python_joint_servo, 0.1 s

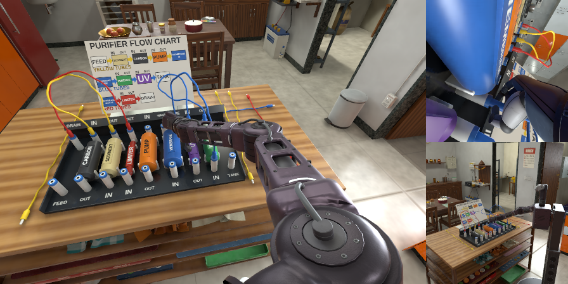R joints 59 44 -79 63 -7 -28 21, 691 -351 92, 57 -67 -47, 77 64 1, 3, tips 13 28 90, 15 50 92, 5 38 53, -8 36 47, -18 35 43. Torso joints 753. Base. Head -41 46. Camera 113 -56 616, 53 -45 -72, -65 -76 0
arm.servo_j([1.029, 0.765, -1.386, 1.105, -0.119, -0.480, 0.359])
arm.gripper.move(0.003)
arm.move_thumb(0.013, 0.028, 0.090)
arm.move_index(0.015, 0.050, 0.092)
arm.move_middle(0.005, 0.038, 0.053)
arm.move_ring(-0.008, 0.036, 0.047)
arm.move_little(-0.018, 0.035, 0.043)
torso.move(0.753)
base.move(0.000, 0.000, 0.000)
head.move(-0.712, 0.798)

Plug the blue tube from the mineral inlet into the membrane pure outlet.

arm.servo_j([1.028, 0.765, -1.384, 1.105, -0.122, -0.479, 0.361])
arm.gripper.move(0.010)
arm.move_thumb(0.011, 0.023, 0.091)
arm.move_index(0.014, 0.056, 0.092)
arm.move_ring(-0.008, 0.035, 0.048)
